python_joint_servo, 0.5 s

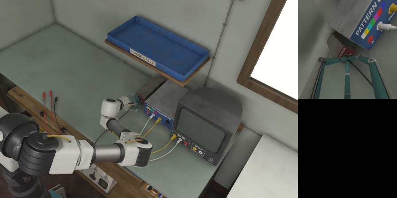R joints 59 32 -100 92 -5 -60 -79, 732 -84 46, 84 -1 -55, -55 0 -84, 3, tips 0 -6 197, 8 5 198, -8 5 198. Torso joints 394. Base. Camera -183 -690 1283, 58 34 -74, 57 -81 8
arm.servo_j([1.028, 0.556, -1.750, 1.598, -0.086, -1.055, -1.376])
arm.gripper.move(0.003)
arm.move_thumb(0.000, -0.006, 0.197)
arm.move_index(0.008, 0.005, 0.198)
arm.move_middle(-0.008, 0.005, 0.198)
torso.move(0.394)
base.move(0.000, 0.000, 0.000)

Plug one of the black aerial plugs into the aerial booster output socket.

arm.servo_j([1.039, 0.552, -1.745, 1.578, -0.075, -1.041, -1.385])
arm.gripper.move(0.000)
arm.move_thumb(0.000, -0.005, 0.197)
arm.move_index(0.002, 0.002, 0.196)
arm.move_middle(-0.002, 0.001, 0.196)
